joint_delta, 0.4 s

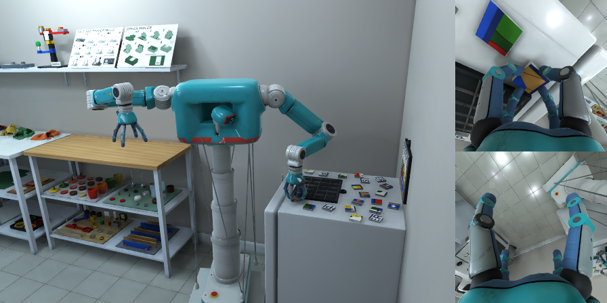R joints 49 84 -30 128 101 -102 -33, 335 -349 334, 0 0 -100, 0 100 0, 126, tips 0 -73 123, 72 0 123, 0 72 123, -72 0 123. L joints -11 53 -18 125 -137 90 8, 245 376 29, 1 0 -100, 89 -45 1, 40, tips 0 26 123, 26 0 123, 0 -27 123, -27 0 123. Torso joints 593. Base. Camera 1764 307 756, -94 -15 -31, -14 99 -4

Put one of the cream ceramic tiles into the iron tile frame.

Ri500500500r500500500 L385523559569492477564485t500488495i484500494m500517493r517500493 B500500500
